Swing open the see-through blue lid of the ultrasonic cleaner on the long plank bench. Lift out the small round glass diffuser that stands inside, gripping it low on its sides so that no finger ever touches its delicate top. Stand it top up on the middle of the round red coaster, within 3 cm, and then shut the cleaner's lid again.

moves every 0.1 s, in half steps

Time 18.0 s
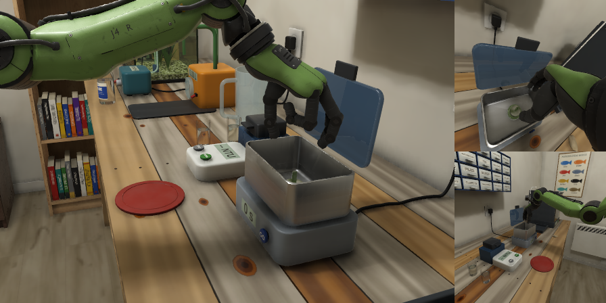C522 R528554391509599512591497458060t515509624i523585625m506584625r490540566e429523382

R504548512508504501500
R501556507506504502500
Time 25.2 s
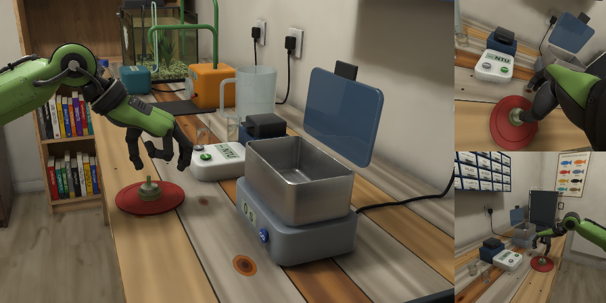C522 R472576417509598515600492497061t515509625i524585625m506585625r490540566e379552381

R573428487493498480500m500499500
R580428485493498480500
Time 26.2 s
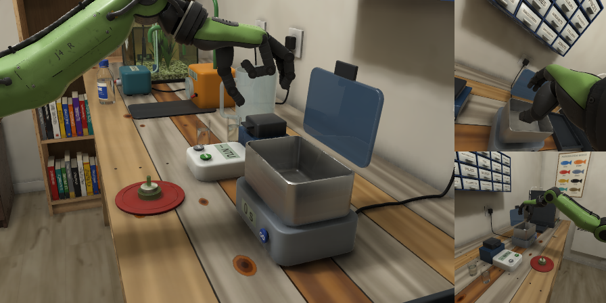C522 R517539408541591505591459500061t515509625i524585625m506585625r490540566e413538381

R578442478496502483500
R574450479497502486500
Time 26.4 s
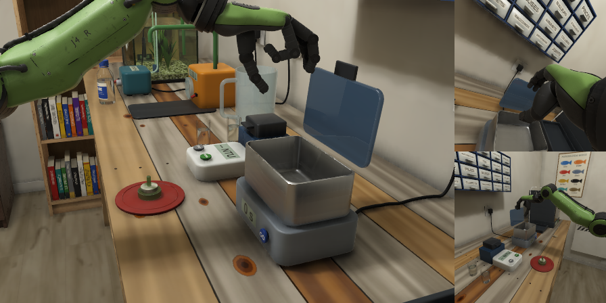C522 R525533406546589503589454500061t515509625i524585625m506585625r490540566e419534381

R567460478498502488500
R558478481499502493500
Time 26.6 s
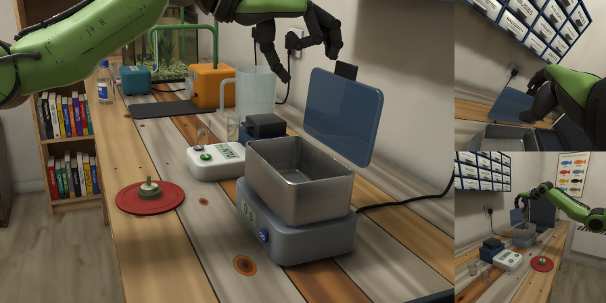C522 R533528403550587502587450500061t515509625i524585625m506585625r490540566e423529382

R546498484500502496500
R529520488502502501500
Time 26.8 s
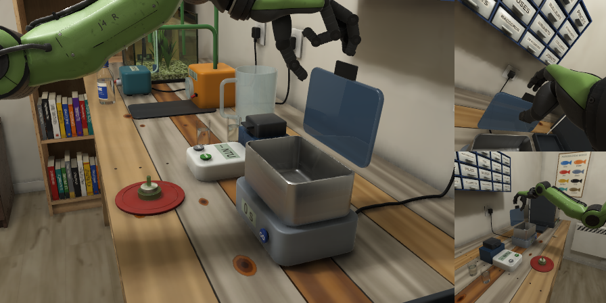C522 R537527402551586502586449500061t515509625i524585625m506585625r490540566e426526383

R511534489501502503500
R489534489
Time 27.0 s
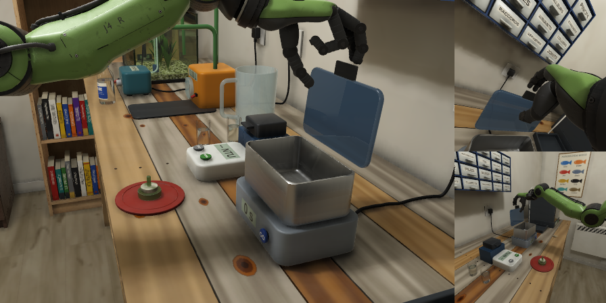C522 R540531401550586502587450498061t515509625i524585625m506585625r490540566e427526383

R469528485498500499500
R452518480498500495500
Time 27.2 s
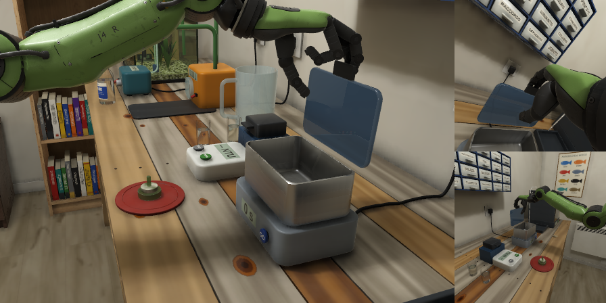C522 R537534400550586501586450499061t515509625i524585625m506585625r490540566e424529381

R440514477499500493500
R432516476498500495500
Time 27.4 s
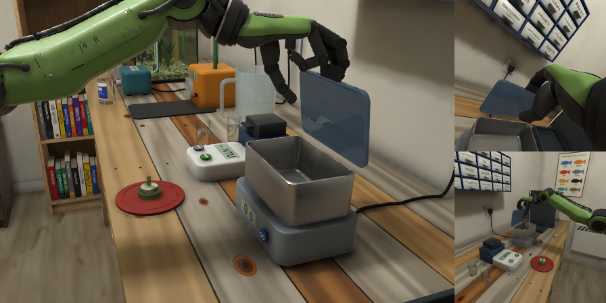C522 R531536397553585501585447499061t515509625i524585625m506585625r490540566e418533376

R429520477497498497500
R429530477
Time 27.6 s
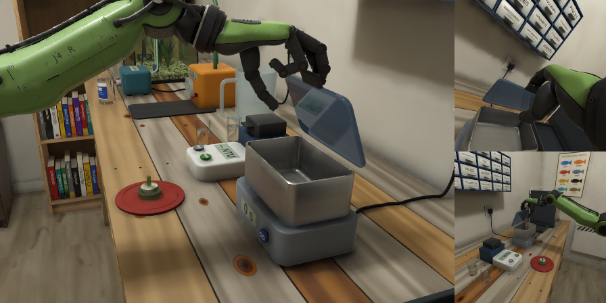C522 R524538394554584500584446500061t515509625i524585625m506585625r490540566e412536370

R433538479497498501500
R439546479498498506500
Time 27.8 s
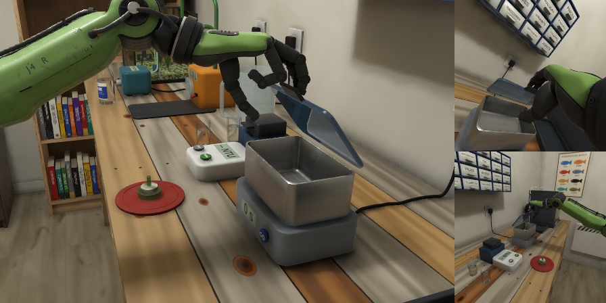C522 R516541392554584500584446501061t515509625i524585625m506585625r490540566e405539365

R447550482500500506500
R458554487501500507500
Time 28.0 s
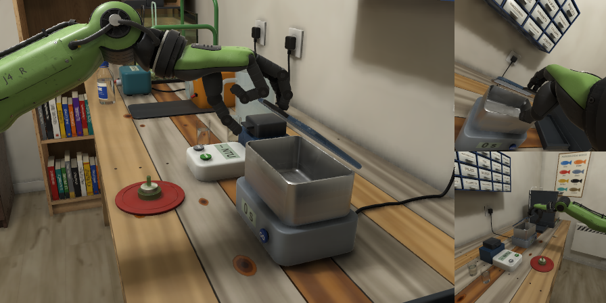C522 R511547390552586500586448501061t515509625i524585625m506585625r490540566e400540360

R467554491501498507500
R475550492
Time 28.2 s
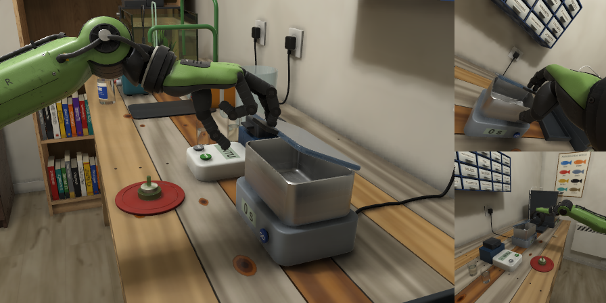C522 R507552389550587500587450501061t515509625i524585625m506585625r490540566e396541358

R483544495500498504500
R488536497
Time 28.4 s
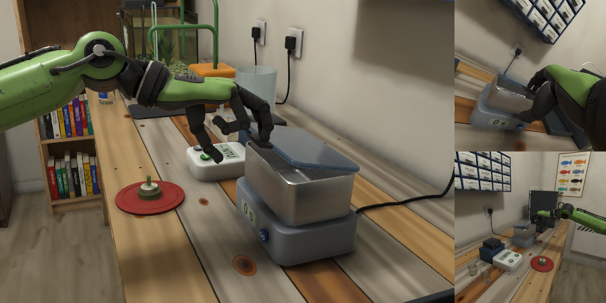C522 R505557388549587501587451502061t515509625i524585625m506585625r490540566e394541357

R494530500501500503500
R496526498501500503500
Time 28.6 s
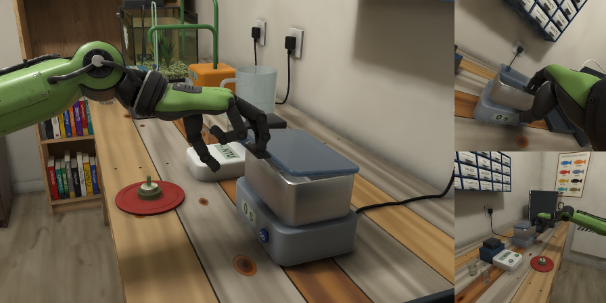C522 R504560388548588501588452502061t515509625i524585625m506585625r490540566e392542357

R497520501
R497512501502500501500
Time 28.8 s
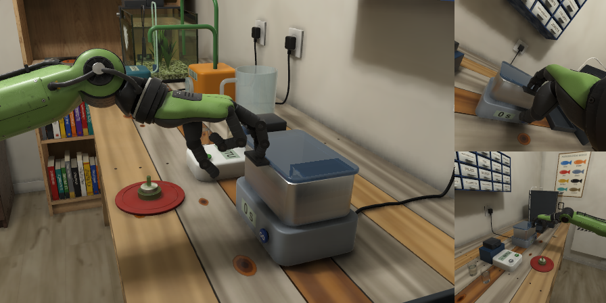C522 R504562388547588502588453502061t515509625i524585625m506585625r490540566e392542358

hold
R500506500
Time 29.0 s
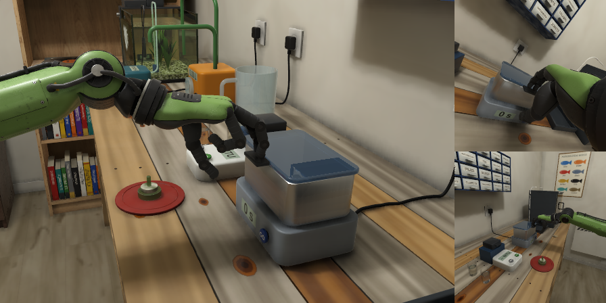C522 R504562388548588502588452502062t515509625i524585625m506586625r490540566e392542357

Ri500499500
R500502500t500495500i500505500m501504501
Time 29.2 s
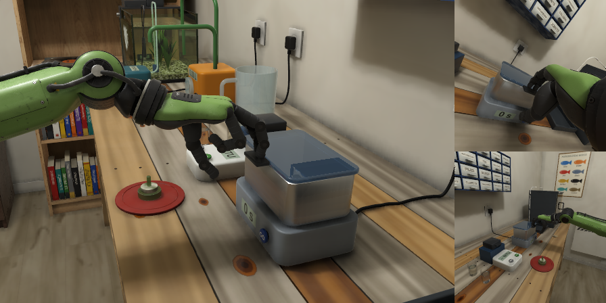C522 R504562388548588502588452502062t515509625i524585625m506586625r490540566e392542357

R496488498t500487500i499512500m501514501
R490470498498500499500t500480498i499522498m500524499
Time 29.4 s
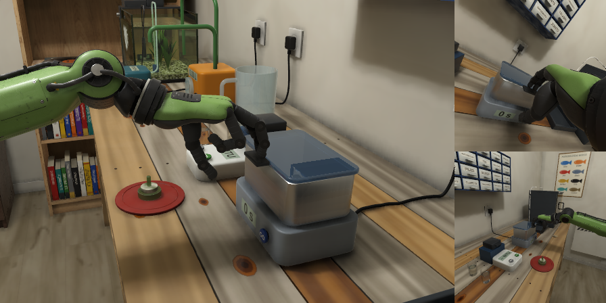C522 R503562387547588502588453502071t515504625i524590626m507590626r490540566e392542357

R486452496497500497500i500515499m500518499
R484446496498500495500i500506499m499508499
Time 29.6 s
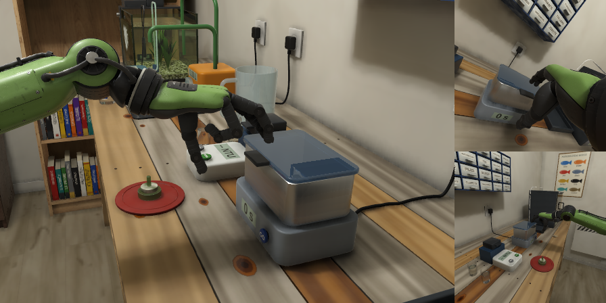C522 R502557387548587501587452502096t515491623i523605624m507606625r490540566e391541355

R483444495498500495500i500501500
R484446496498500495500i500501500
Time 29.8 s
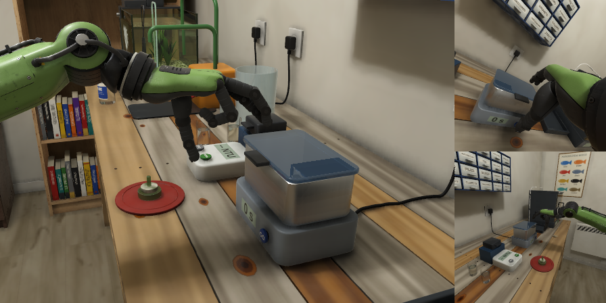C522 R501553387550587501587450502096t515489623i523604625m506607625r490540566e391540352

R486448496498502495500
R486456496
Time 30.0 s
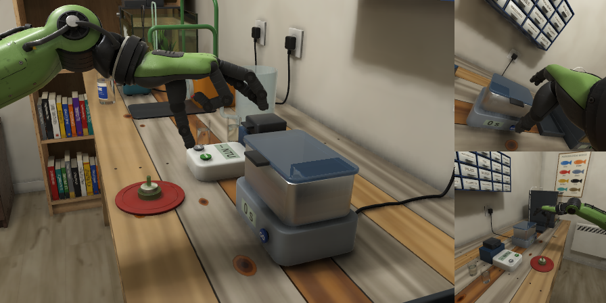C522 R499546386552585500585448502096t515488623i523606624m506607625r490540566e392538349

R492474499499500497500
R497492501
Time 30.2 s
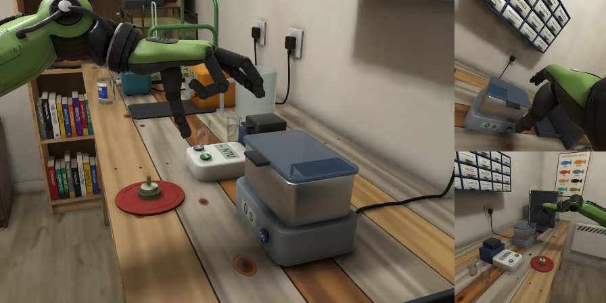C522 R498542386553585499585447502096t515488623i523605625m506607625r490540566e392537347

hold
hold
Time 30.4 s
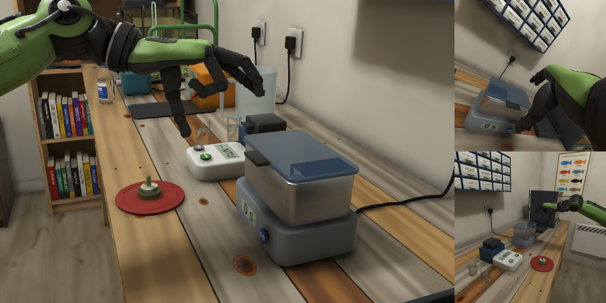C522 R498542386553585499585447502096t515488623i523605625m506607625r490540566e392537347

R500500500
hold
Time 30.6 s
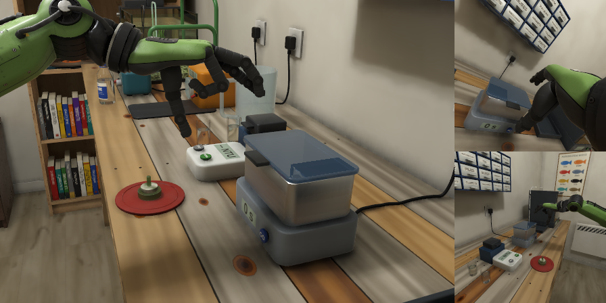C522 R498542386553585499585447502096t515488623i523605625m506607625r490540566e392537347

hold
hold
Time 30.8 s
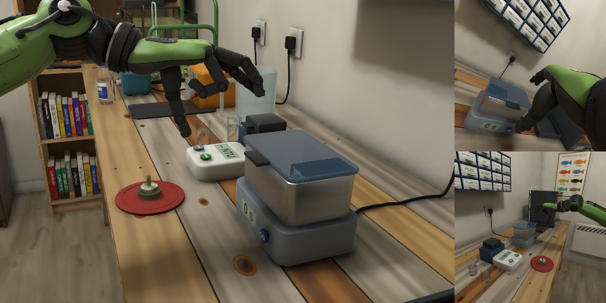C522 R498542386553585499585447502096t515488623i523605625m506607625r490540566e392537347

hold
hold
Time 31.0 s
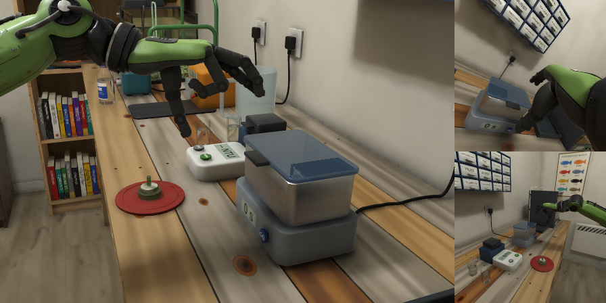C522 R498542386553585499585447502096t515488623i523605625m506607625r490540566e392537347

hold
hold
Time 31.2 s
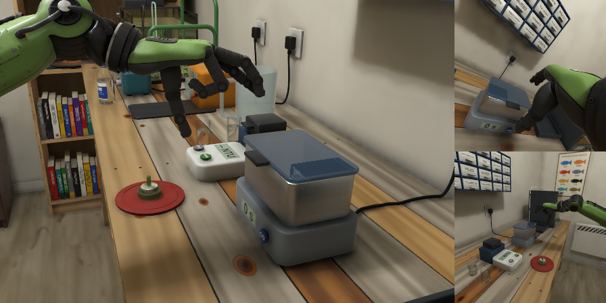C522 R498542386553585499585447502096t515488623i523605625m506607625r490540566e392537347

hold
hold
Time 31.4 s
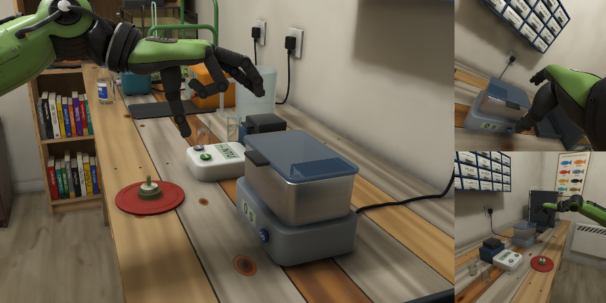C522 R498542386553585499585447502096t515488623i523605625m506607625r490540566e392537347

hold
hold
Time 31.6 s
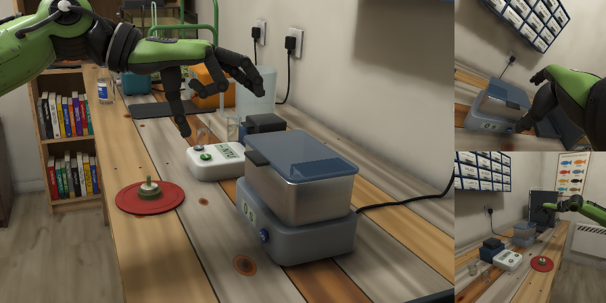C522 R498542386553585499585447502096t515488623i523605625m506607625r490540566e392537347

hold
hold
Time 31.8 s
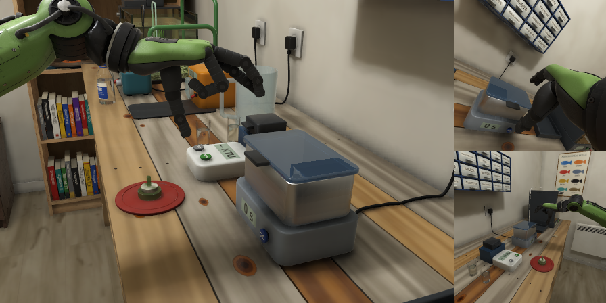C522 R498542386553585499585447502096t515488623i523605625m506607625r490540566e392537347

hold
hold
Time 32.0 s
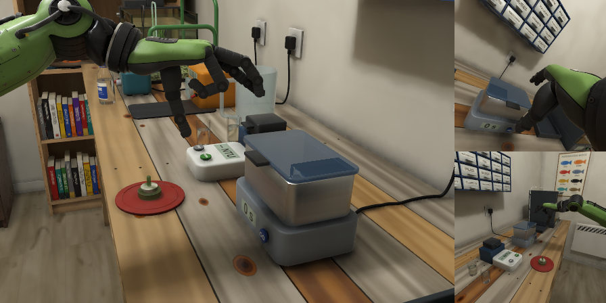C522 R498542386553585499585447502096t515488623i523605625m506607625r490540566e392537347

hold
hold
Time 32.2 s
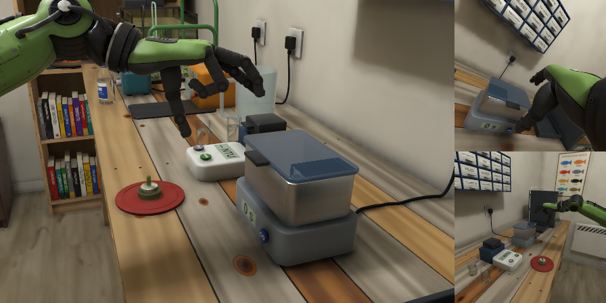C522 R498542386553585499585447502096t515488623i523605625m506607625r490540566e392537347

done
